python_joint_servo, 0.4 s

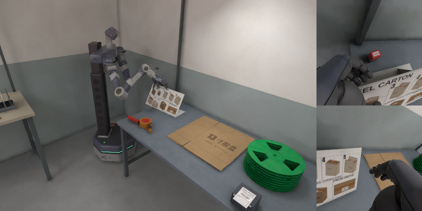R joints 54 64 -51 100 52 -87 26, 550 -269 302, 9 14 -99, 100 0 9, 96, tips 15 -12 123, 21 106 124, 4 106 125, -13 107 122, -28 104 102. L joints -32 29 9 97 -8 -85 90, 552 -24 194, 29 -72 -63, -63 -64 44, 47, tips 15 -15 124, 21 -78 125, 4 -77 125, -12 -78 122, -27 -80 109. Torso joints 524. Base. Camera 603 -1958 996, -3 89 -46, 100 5 2
right.servo_j([0.942, 1.110, -0.895, 1.748, 0.906, -1.527, 0.448])
right.gripper.move(0.096)
right.move_thumb(0.015, -0.012, 0.123)
right.move_index(0.021, 0.106, 0.124)
right.move_middle(0.004, 0.106, 0.125)
right.move_ring(-0.013, 0.107, 0.122)
right.move_little(-0.028, 0.104, 0.102)
left.servo_j([-0.553, 0.514, 0.154, 1.689, -0.133, -1.492, 1.578])
left.gripper.move(0.047)
left.move_thumb(0.015, -0.015, 0.124)
left.move_index(0.021, -0.078, 0.125)
left.move_middle(0.004, -0.077, 0.125)
left.move_ring(-0.012, -0.078, 0.122)
left.move_little(-0.027, -0.080, 0.109)
torso.move(0.524)
base.move(0.000, 0.000, 0.000)

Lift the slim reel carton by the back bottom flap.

left.servo_j([-0.533, 0.559, 0.160, 1.691, -0.126, -1.537, 1.549])
left.move_thumb(0.015, -0.016, 0.124)
left.move_middle(0.004, -0.078, 0.125)
left.move_ring(-0.012, -0.077, 0.122)
